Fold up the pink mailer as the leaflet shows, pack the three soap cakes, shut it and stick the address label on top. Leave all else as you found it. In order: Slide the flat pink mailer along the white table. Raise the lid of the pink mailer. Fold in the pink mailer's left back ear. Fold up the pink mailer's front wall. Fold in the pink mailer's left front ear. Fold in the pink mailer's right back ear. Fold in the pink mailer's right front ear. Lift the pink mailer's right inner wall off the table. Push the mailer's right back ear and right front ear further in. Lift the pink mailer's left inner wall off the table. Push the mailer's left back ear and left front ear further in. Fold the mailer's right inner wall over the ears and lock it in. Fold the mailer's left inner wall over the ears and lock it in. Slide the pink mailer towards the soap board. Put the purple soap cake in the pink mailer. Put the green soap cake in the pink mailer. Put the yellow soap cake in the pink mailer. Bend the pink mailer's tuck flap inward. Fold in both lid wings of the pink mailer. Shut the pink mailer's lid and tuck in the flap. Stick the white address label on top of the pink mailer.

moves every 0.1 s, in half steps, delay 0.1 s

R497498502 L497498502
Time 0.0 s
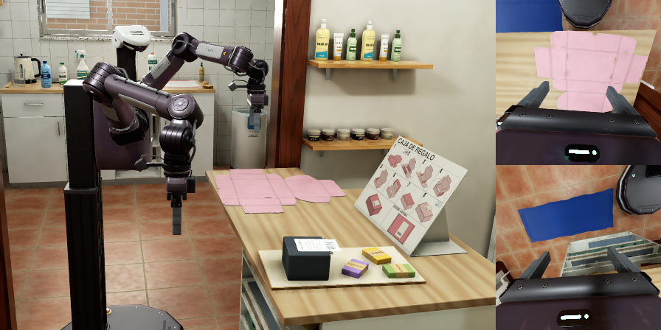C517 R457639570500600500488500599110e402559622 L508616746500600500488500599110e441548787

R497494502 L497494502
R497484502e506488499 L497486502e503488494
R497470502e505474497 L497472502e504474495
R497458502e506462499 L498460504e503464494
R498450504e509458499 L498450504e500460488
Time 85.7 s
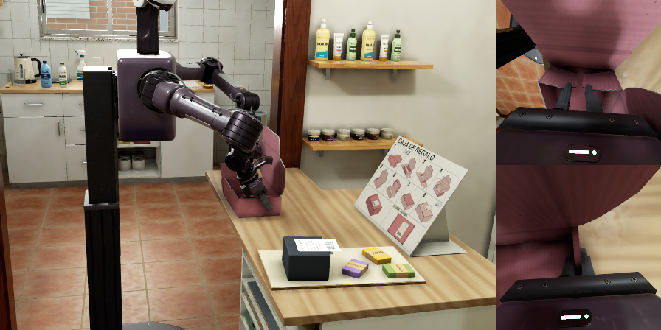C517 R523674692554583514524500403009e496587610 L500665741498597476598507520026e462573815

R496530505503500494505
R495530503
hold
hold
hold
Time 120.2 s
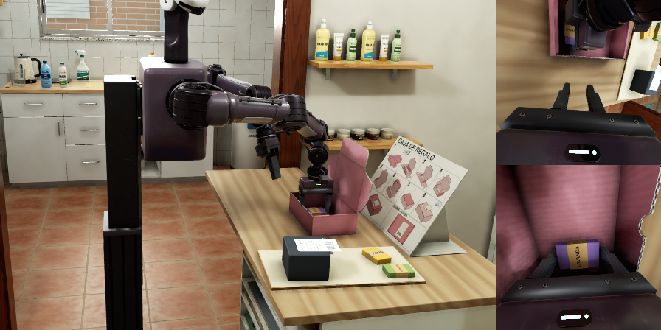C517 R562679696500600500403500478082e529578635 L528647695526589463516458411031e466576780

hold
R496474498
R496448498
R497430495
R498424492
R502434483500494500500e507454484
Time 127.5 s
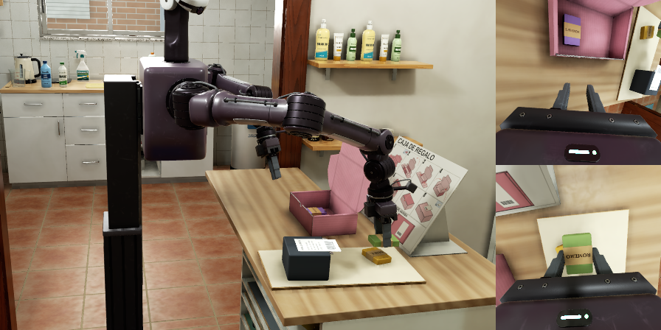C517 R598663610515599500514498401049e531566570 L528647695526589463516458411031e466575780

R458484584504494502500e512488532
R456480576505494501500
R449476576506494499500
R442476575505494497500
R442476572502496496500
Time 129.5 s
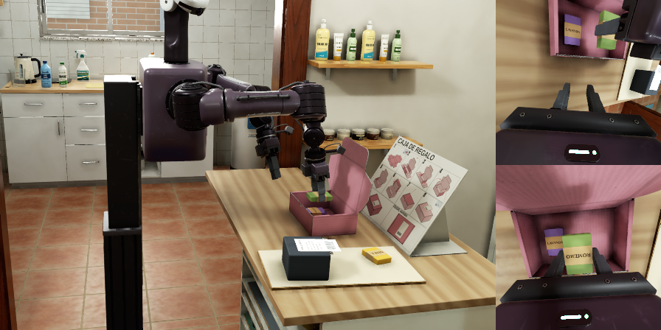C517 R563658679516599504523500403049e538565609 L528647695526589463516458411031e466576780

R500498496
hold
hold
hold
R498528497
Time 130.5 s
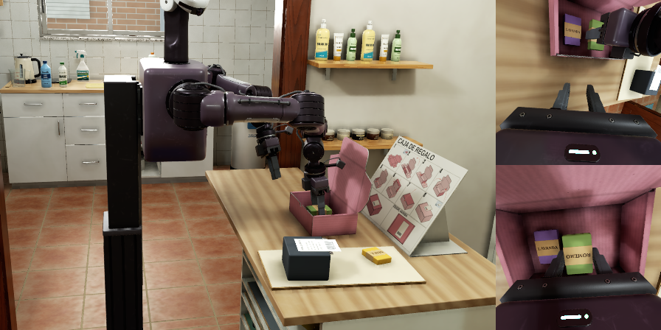C517 R563673679515599503523500403049e537574611 L528647695526589463516458411031e466576780

R498526497
R498520497500500500510
R499508498500500500508
hold
hold
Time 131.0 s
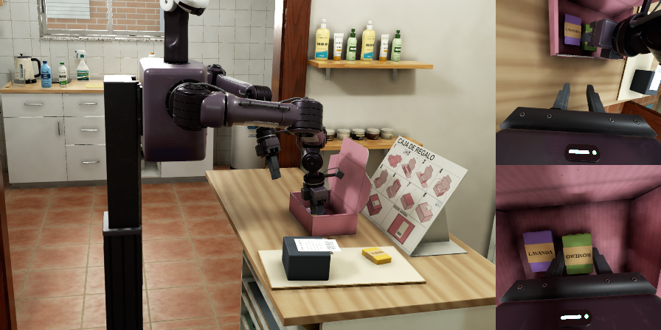C517 R563679679515599503523499403049e537577612 L528647695526589463516458411031e466576780

hold
R498500497
hold
hold
hold
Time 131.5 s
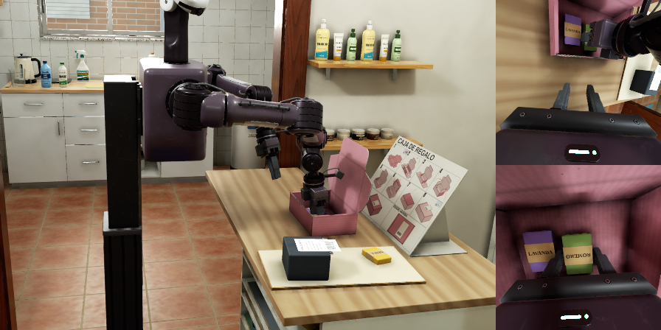C517 R563679679515599503523499403057e537577612 L528647695526589463516458411031e466576780

R498474497
R496448498
R499432498
R498428497
R502438487502498499500
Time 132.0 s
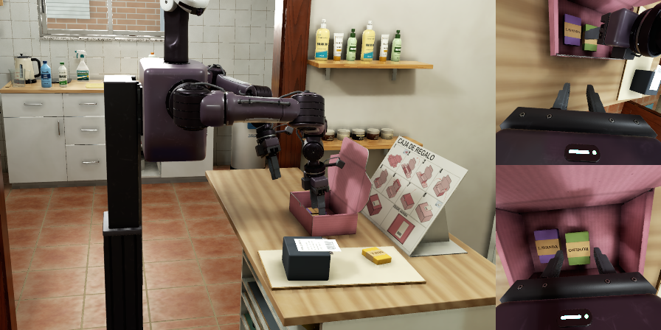C517 R563665679515599503523500403057e538570609 L528647695526589463516458411031e466576780

R507456475501496497503e500466477
R513470455500492496500e500472461
R520480438500488493508
R527486422500488493500
R532486412499490494505
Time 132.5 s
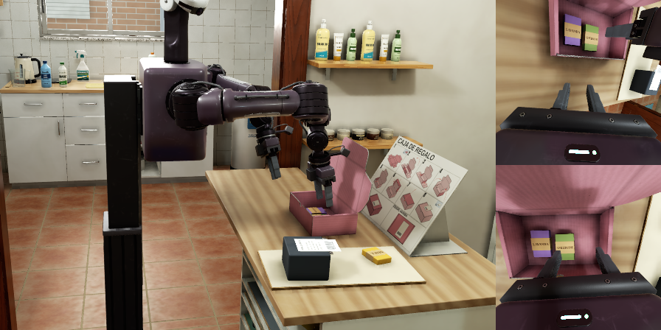C517 R568657666520598505531499405065e537563595 L528647695526589463516458411031e466576780

R537488407498492497500
R538492409498494501508
R536494410498494504500
R535496408499496505509
R534496407500496504500e481492451
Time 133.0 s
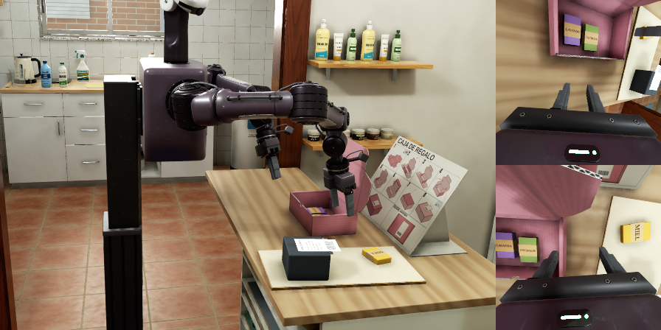C517 R578655641519598505537498407087e533561575 L528647695526589463516458411031e466576780

R532498408500496504506
R532496412502494503500
R535496413502494503504
R543498415499498503500
R543498422
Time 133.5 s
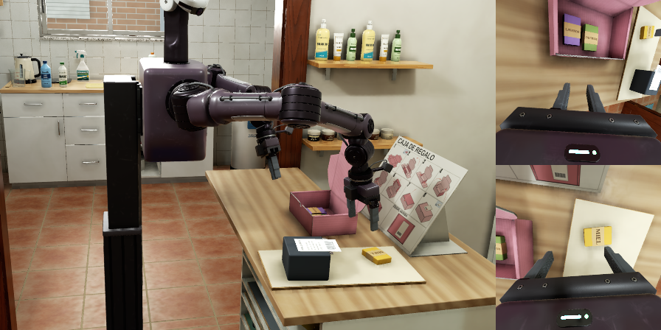C517 R589655616515599507541500409097e528561564 L528647695526589463516458411031e466576780

R524498454
R505498485
hold
hold
hold
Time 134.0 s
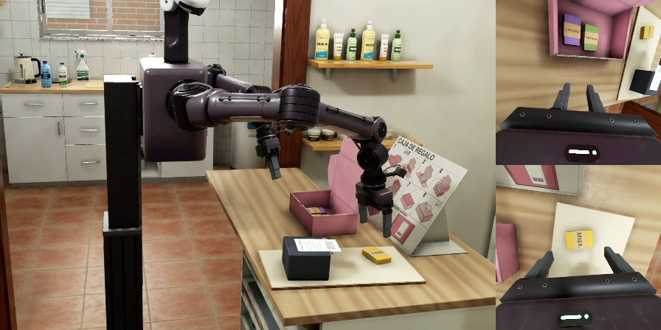C517 R593655610515599506540500409097e527561562 L528647695526589463516458411031e466576780

R498498501
R498498504
hold
hold
hold
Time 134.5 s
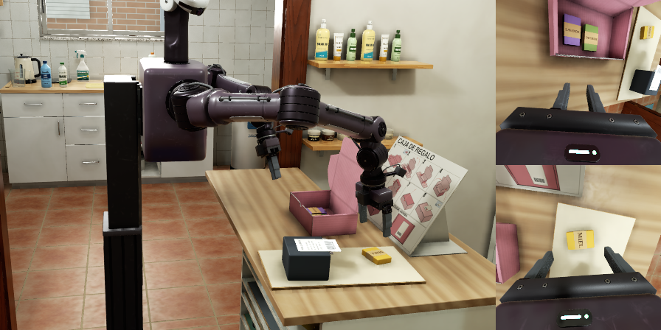C517 R593655610515599506540500409097e527561563 L528647695526589463516458411031e466576780

R500532500
R504564500
R506568499
R507554500500500500500
R504542500
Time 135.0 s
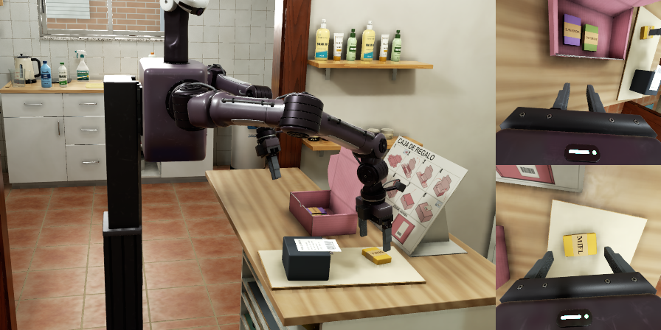C517 R594669610514599506541500409097e530567566 L528647695526589463516458411031e466576780

R501534502
R501532502
R503530501
R501518502
hold
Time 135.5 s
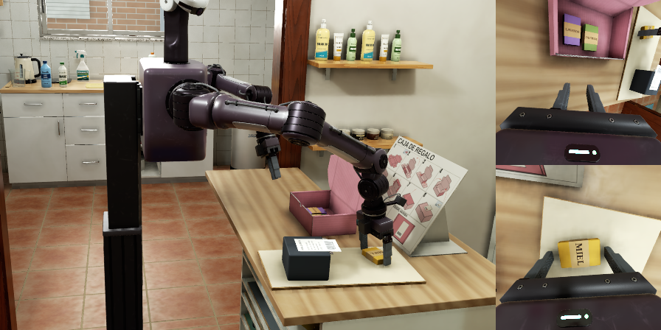C517 R595677611514599506541500409097e531572569 L528647695526589463516458411031e466576780

hold
R497496499500500500473
hold
hold
hold
hold
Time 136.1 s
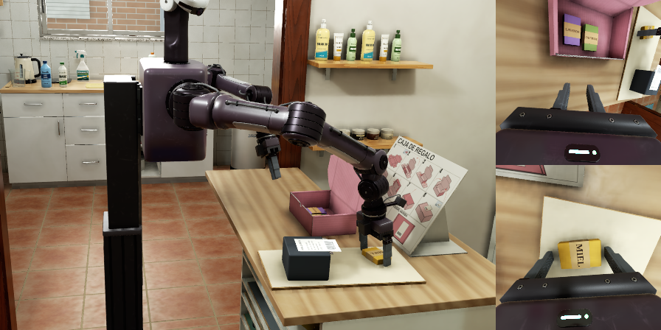C517 R596677611514599506541500409097e531572569 L528647695526589463516458411031e466576780

hold
hold
hold
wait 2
R497470499e501482502
R497446502500498500500e499468494
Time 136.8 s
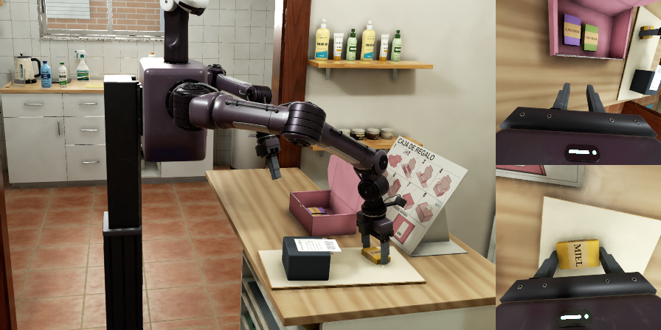C517 R596675611514599506541500409074e531570569 L528647695526589463516458411031e466576780

R492444509500492500500
R485458518498484501500
R484470528498476501500
R479478535500468500500
R473480541500466500500
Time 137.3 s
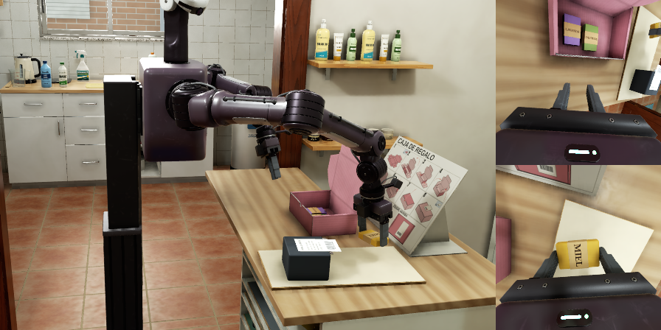C517 R592665617513599508557500418074e530564568 L528647695526589463516458411031e466576780

R472478544500466500500
R471480546501466502500
R471480546501466502500
R471480549501466502500
R469480550501466502500
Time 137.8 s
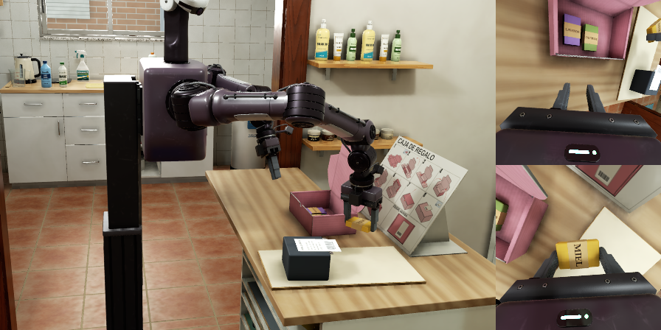C517 R585659630508599512580500441074e531560571 L528647695526589463516458411031e466576780

R470478552501466502500
R472478551500466500500
R472480551500466500500e509480536
R472482551500468500500
R475486549500468500500
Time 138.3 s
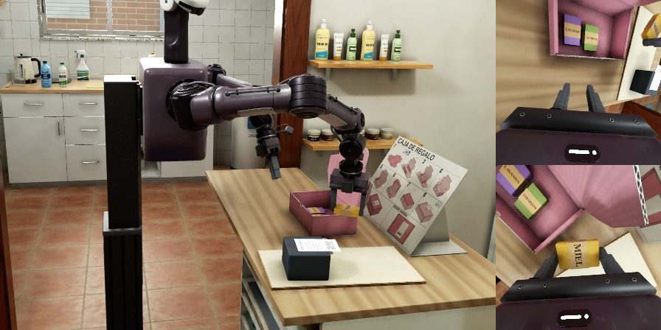C517 R577654644503599514595501470074e533556579 L528647695526589463516458411031e466576780

R477490548500466500500
R479494547502466499500
R479498547502466499500
R478506545500468500500
R478512542500468500500
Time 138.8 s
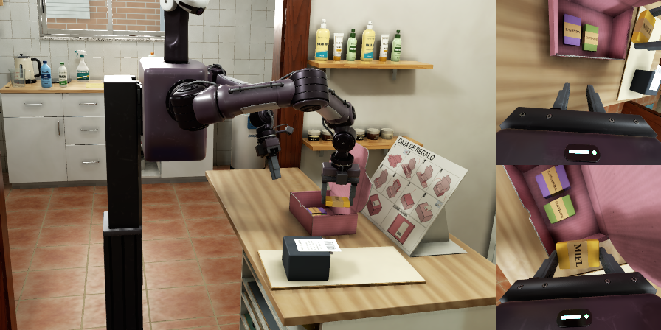C517 R572653656500599515600501499074e535554586 L528647695526589463516458411031e466576780

R478518542502466499500
R481522539503470498500
R487516521502482499500
hold
hold
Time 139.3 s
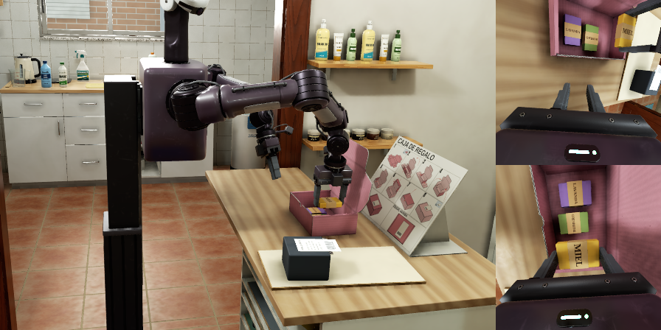C517 R568658666496599515597500523074e537556596 L528647695526589463516458411031e466576780

hold
hold
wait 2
R500498496
hold
hold
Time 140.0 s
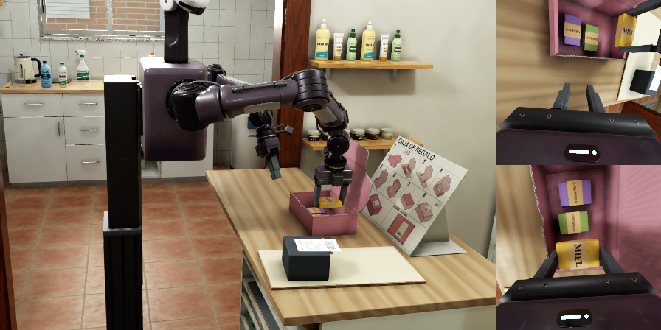C517 R568658665496599515597500523074e537556596 L528647695526589463516458411031e466576780

hold
R496528498
R496556498
R496564498
R499558498
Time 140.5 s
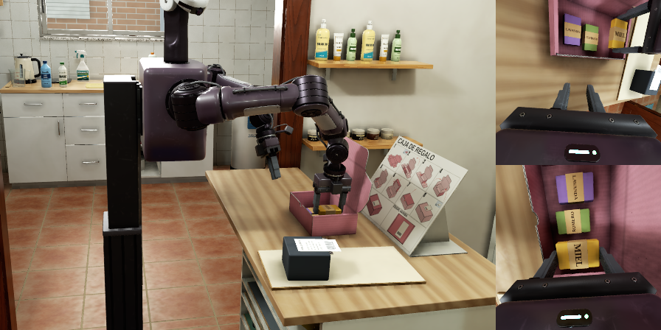C517 R568666665496599515597500523074e537560597 L528647695526589463516458411031e466576780

R499548498
R496536498
R496526498
R498518497500500500510
R499508498500500500508
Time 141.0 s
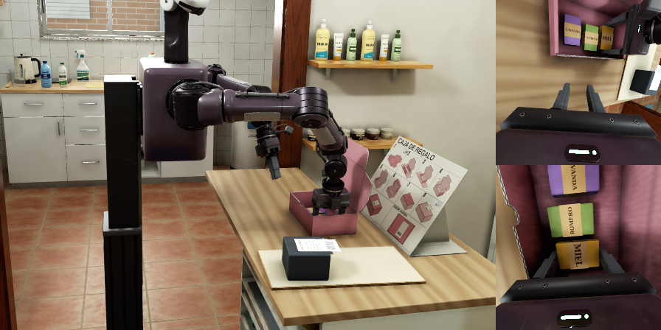C517 R568678665496599515597500523074e538568600 L528647695526589463516458411031e466576780

hold
hold
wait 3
R499500498
hold
hold
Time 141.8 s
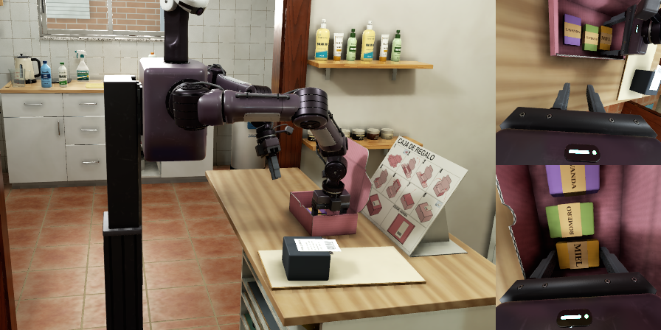C517 R568679665496599515597500523082e538568600 L528647695526589463516458411031e466576780

hold
R496474498 L511486512502512496500
R496446498 L527476526503524494500
R499420498 L539474531505530493500
R498406497502500499496 L546476529505530493500
R496400489507498500500 L554474526504532495500
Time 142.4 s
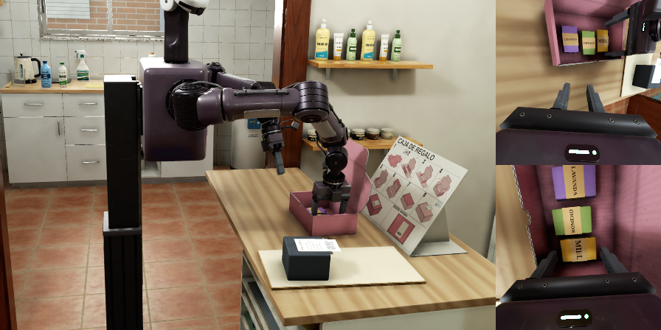C517 R568668665496599515597500523082e538562597 L533644700523589461501460409031e466574780

R493402483514496504492 L561472525504532495500e541478483
R493408483516496504500e481460446 L566470522503532494500
R494414485518498503495e480466449 L568466521503534494500
R498422492518498503500 L562466524504534495500
R502428499517498506492 L556466525503532494500
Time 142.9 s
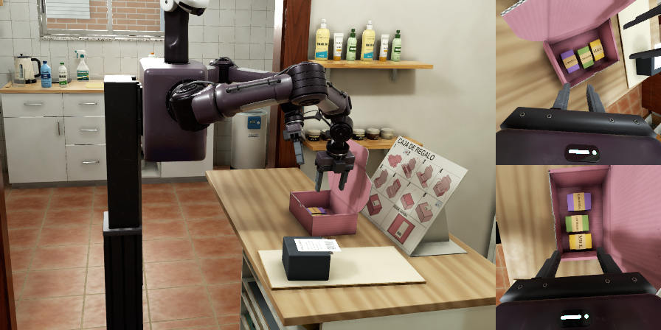C517 R567642662494596527597499525069e533549582 L551636707515589457470463412031e476568776

R506428506519500505500 L547470526503532494500
R510424513521502504490 L542474524503534494500
R515420514525500504500 L536478523504534491500e540466461
R523418517526500501493 L532482523504532491500e534462462
R526428513523500500500 L529486522504532491500e537466456
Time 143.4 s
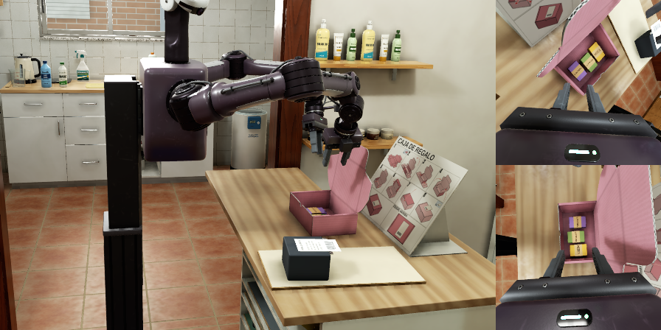C517 R570621664490589546597498525051e528547573 L564628715507590456442468425031e487560767

R526444508518500499494 L527490523504532491500
R527462507513500499500 L527494523504532491500
R527474507512500500496 L526496522504532491500e535474448
R528488509508500502500 L524498521506532490500
R531496510506502503496 L522498522506532490500
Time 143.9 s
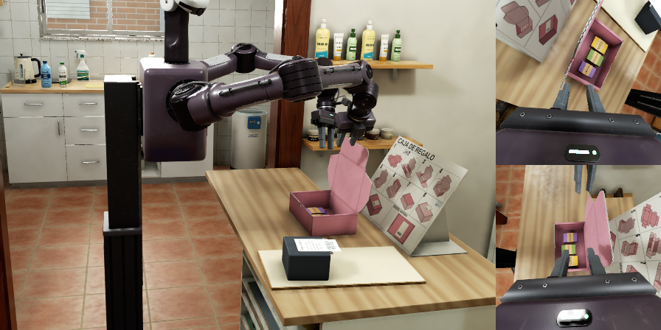C517 R578607667490580559597494524034e528546571 L573626721501591458419476446031e495552755

R534508515504502507500 L520500519504530491500
R535518517502502508500 L519500517502526492500
R521514513503500505500 L513504511500520493500
R505504504501500502500 L504510502500512496500
L494520494
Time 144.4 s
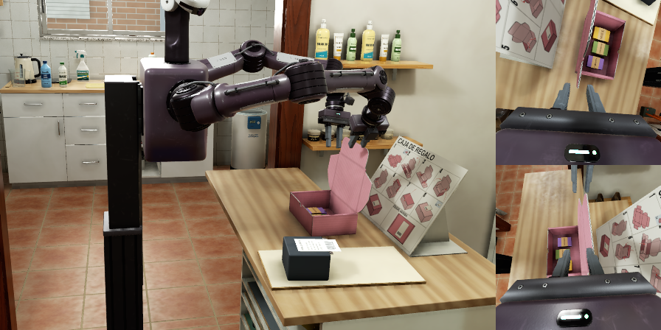C517 R588610671486577563597499523030e532549580 L580627726498592461406485470031e503550743

L491530484
L492542482
L495550480
L495552480
L495544480
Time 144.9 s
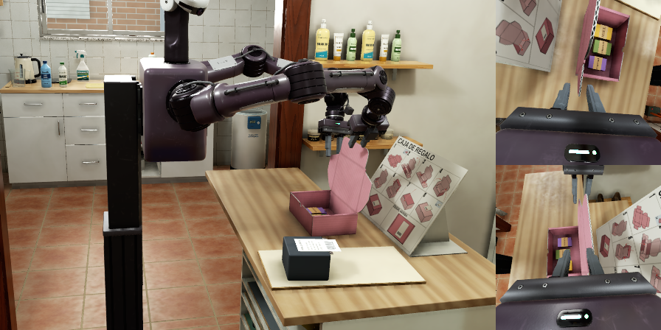C517 R587610670487577563597498523030e532549580 L579638722497592461406485471031e504556745

L495524487
L493506495
hold
L496498500500500500469
hold
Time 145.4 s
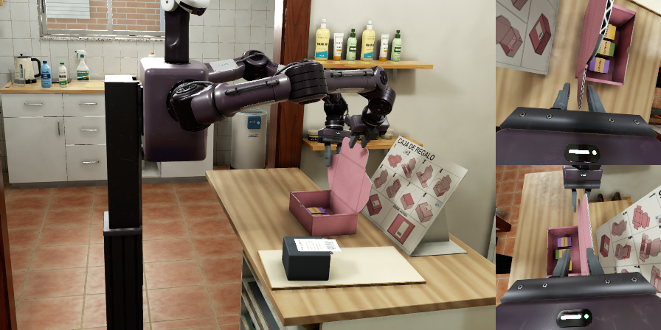C517 R587610670487577563597498523030e532549580 L579642720498592461406485471031e504558745

hold
hold
hold
hold
hold
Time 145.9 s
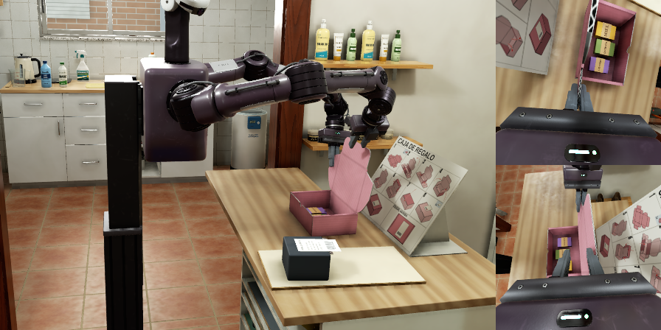C517 R587610670486577563597499523030e532549580 L579643720497592461406485471003e504558745

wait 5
L495500499502500499500
L490500499502500492500
L483500498504500484500
L480500498505500481500
L481500499504500484500
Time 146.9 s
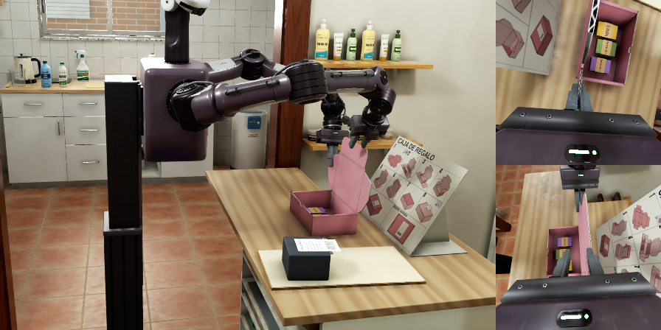C517 R587610670486577563597499523030e532549580 L578642719504593462405492470002e500557752

L488500500501500490500
R499500498 L495500499501500497500
hold
hold
R496514514499500503500
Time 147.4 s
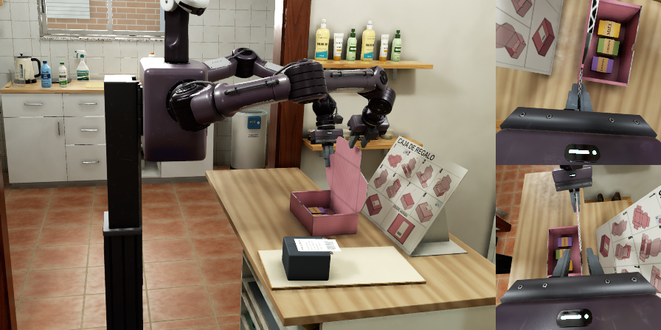C517 R588610670486577563597499523030e532549580 L576642719511593464405500470002e495557758

R494530526500500504500
R493536532
R493532527
R491530524
R491528524500500500500
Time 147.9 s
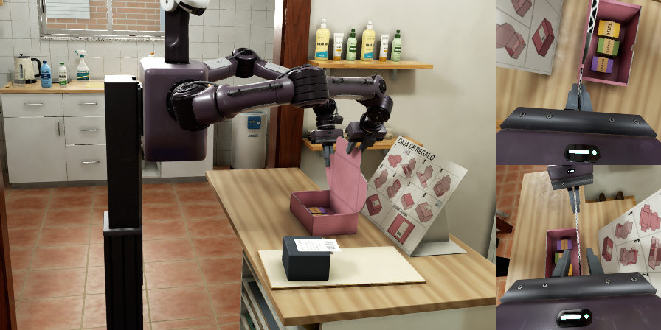C517 R587618677485577563597501523030e534553585 L576642719511593464404500470002e495557758

R492518514
hold
R497498499
R497498499500500500470
hold
hold
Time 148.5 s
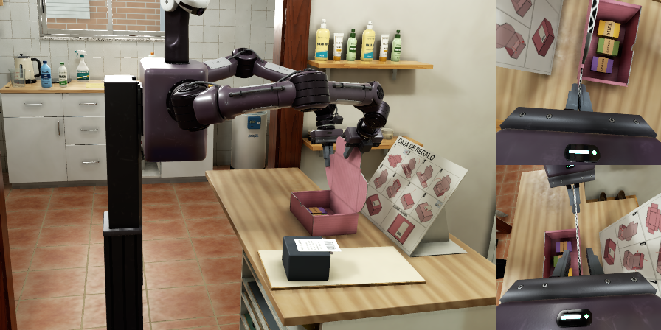C517 R586621680484577562597501523030e535555587 L576642719511593464405500470002e495557758

hold
hold
hold
R496498498501500497500
R495500499504500486500
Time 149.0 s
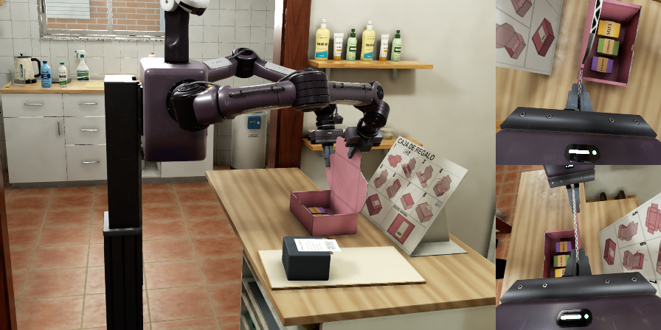C517 R586621680485577562597501523002e535555587 L576642719511593464405500470002e495557758

R492500498506500474500
R491500496507500468500
R491500496507500468500
R492500498507498468500
R492502498508498465500
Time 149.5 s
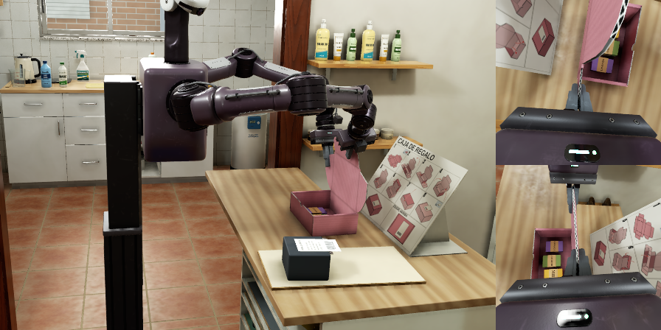C517 R584621680504574567594475522002e531556573 L576642719512593464404501470002e495557758

R492502498508500465500
R492502498509500467500
R492502498509498467500
R493504500509498467500
R495504499509498467500
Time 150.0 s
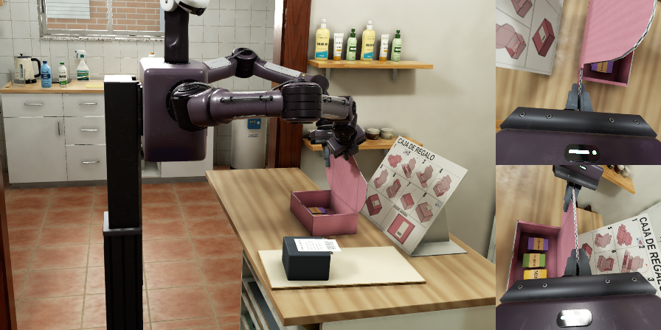C517 R583622679527564572581445519002e527560564 L576642719512593465404501470002e495557758

R493504500509498467500e491516480
R493504500509498467500
R493504500509498467500
R495504499509498467500
R495504499507498468500
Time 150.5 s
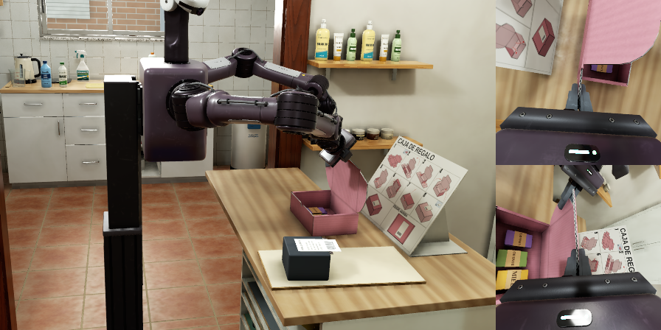C517 R582623679544547576560421514002e525565558 L576642719512593465404501470002e495557758

R495506499507498468500
R495504499508500470528
R495502499505500481500
hold
hold
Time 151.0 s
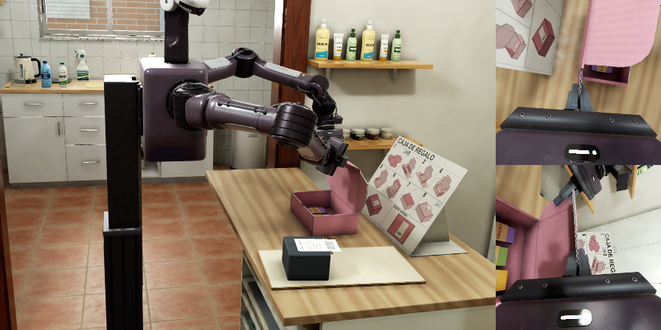C517 R581624679554531578540409509002e524571557 L576642719512593465404501471002e495557758

hold
hold
hold
hold
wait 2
R493492492496500514500
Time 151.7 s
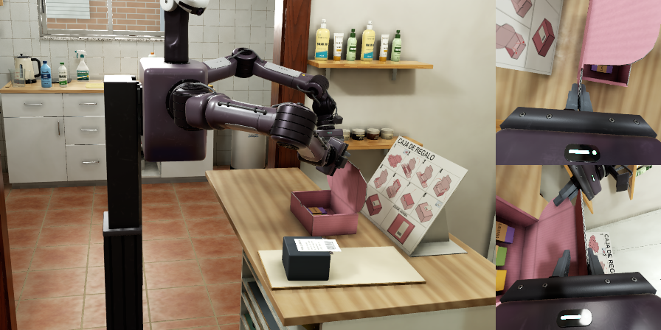C517 R581624679553531579540409509030e524571557 L576642719512593465404501470002e495557758

R490484483494500529500
R486474476494500534500
R486472471492500535500e487460489
R488468468491500533500
R494468466491500533500
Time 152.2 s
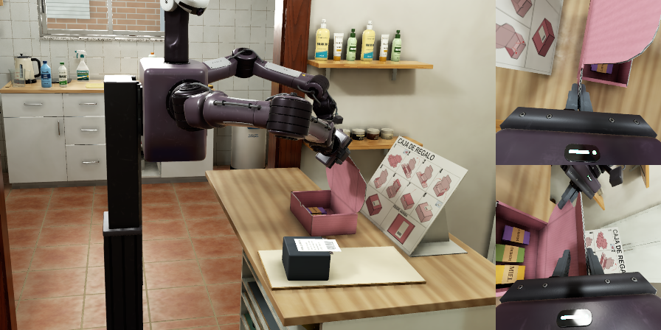C517 R579620674544547576560421514030e521563553 L576642719511593465405500470002e495557758

R505476465491502528500
R519486466492504523500
R528500465491504521500
R532510463489504520500
R535518461487504521500
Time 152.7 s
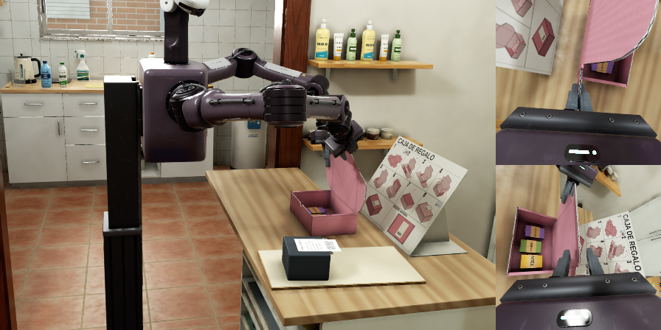C517 R583616663530564570580443518030e519557553 L576642719511593465405500470002e495557758

R534526459485504522500
R529532462483506523500
R522530466480506525500
R514522476478504526500
R506512483478504526500
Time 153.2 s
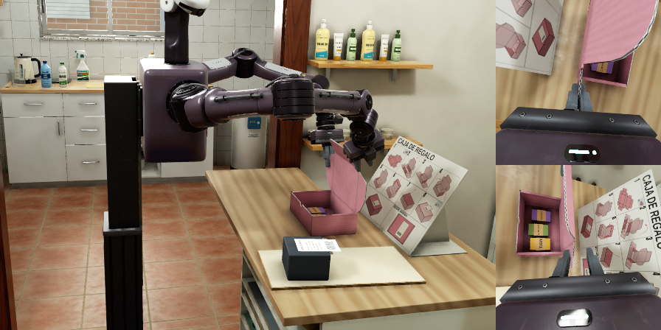C517 R592623652516580557592466521030e525553562 L576642719511593465405500470002e495557758

R502508487478504526500
R498508489478506526500
R497512490478506526500
R497516490480506525500
R496520500
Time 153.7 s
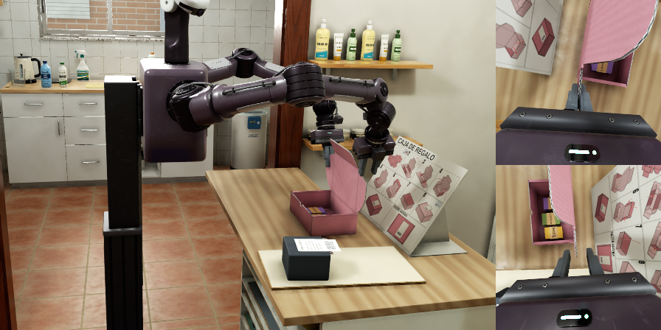C517 R593627649496592540598495521030e532549581 L576642719511593465405500470002e495557758

R493528508498500504500
R494540513498500501500
R494548517
R491552521
R493546520
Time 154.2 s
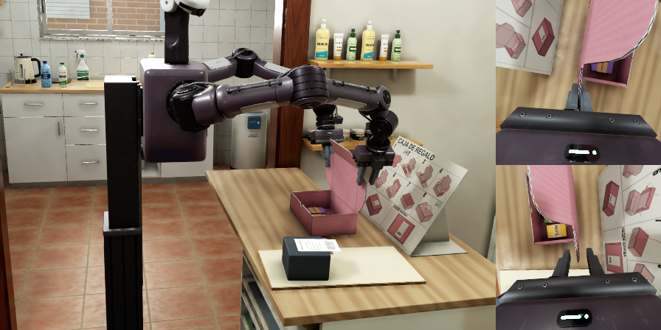C517 R592637652492593536598501520030e534554585 L576642719511593464405500470002e495557758

R495526512
hold
hold
R496498498500500500470
hold
hold
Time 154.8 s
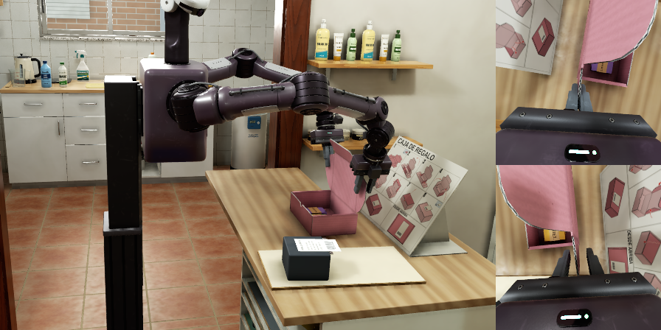C517 R592642654492593536598500520030e535556586 L576642719511593464405500470002e495557758

hold
hold
hold
hold
hold
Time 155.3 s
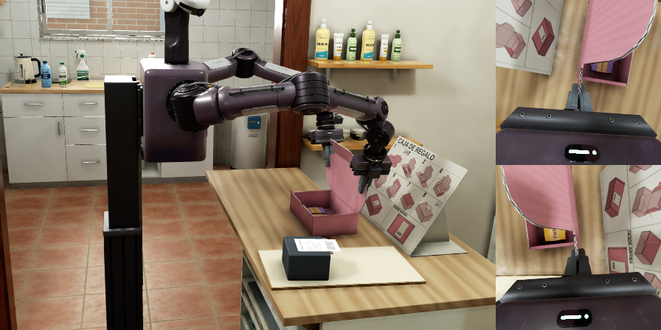C517 R592642654493593536598500520002e535556586 L576642719511593464405500470002e495557758

hold
hold
R496500500
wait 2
R491500501500514500500 L494500497500486500500
R487500501499530498500 L491498496502470499500
R485500502499534498500 L488498495502466499500
R485500502497534499500 L490498494502466499500
R487500501499536498500 L492500493502466499500
